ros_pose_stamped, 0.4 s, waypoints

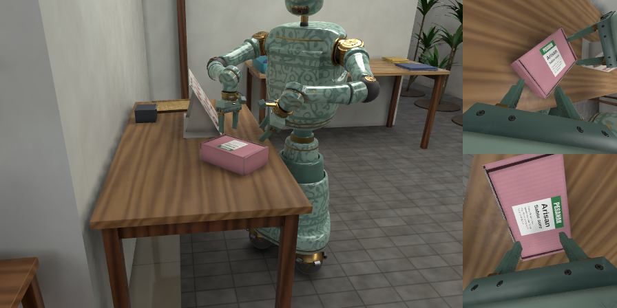R 545 -32 142, 7 1 -100, 100 4 7, 75. L 556 156 172, 0 -61 -79, -71 -56 43, 60. Base. Camera 1599 946 641, -68 -62 -40, -67 74 1
right_pose: {position: {x: 0.5448, y: -0.0316, z: 0.1419}, orientation: {x: 0.693, y: 0.720, z: 0.029, w: 0.022}}
right_gripper: {position: 0.0751}
left_pose: {position: {x: 0.5557, y: 0.1560, z: 0.1720}, orientation: {x: 0.874, y: -0.365, z: 0.126, w: 0.296}}
left_gripper: {position: 0.0604}
base: {forward: 0.0000, left: 0.0000, turn_left: 0.000}

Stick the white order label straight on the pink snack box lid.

right_pose: {position: {x: 0.5303, y: -0.1176, z: 0.1812}, orientation: {x: 0.692, y: 0.714, z: 0.078, w: 0.069}}
right_gripper: {position: 0.0801}
left_pose: {position: {x: 0.5559, y: 0.1558, z: 0.1715}, orientation: {x: 0.874, y: -0.366, z: 0.125, w: 0.295}}
